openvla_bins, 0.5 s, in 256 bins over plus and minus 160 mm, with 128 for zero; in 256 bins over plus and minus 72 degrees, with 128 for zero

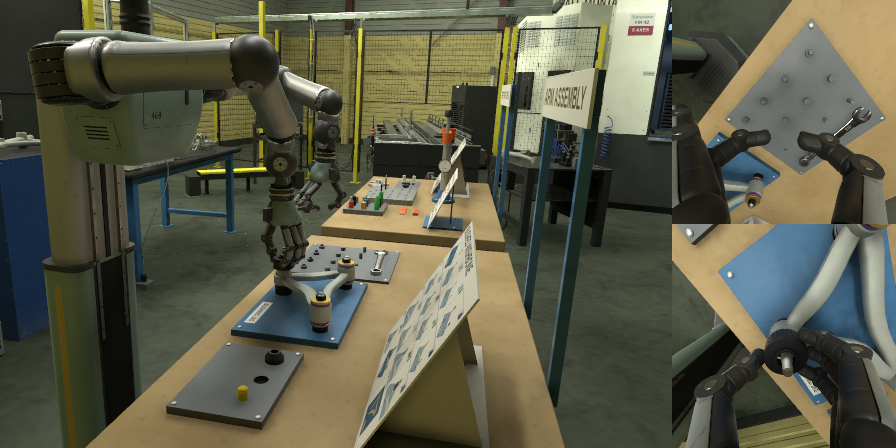R -131 83 1312, -1 97 23, 78 15 -61, 44, tips 0 -29 145, 23 24 146, 0 32 147, -23 22 145. L -36 -40 1601, -4 97 25, 89 -8 45, 27, tips 0 23 129, 23 -101 131, 0 -21 130, -23 -102 129. Base. Camera 499, 3 -97 -24

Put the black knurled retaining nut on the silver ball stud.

128 134 130 128 128 128 58 128 128 128 128 128 128 128 128 128 128 127 127 128 128 128 128 128 128 54 128 128 128 128 128 128 128 128 128 128 128 128 128 128 128
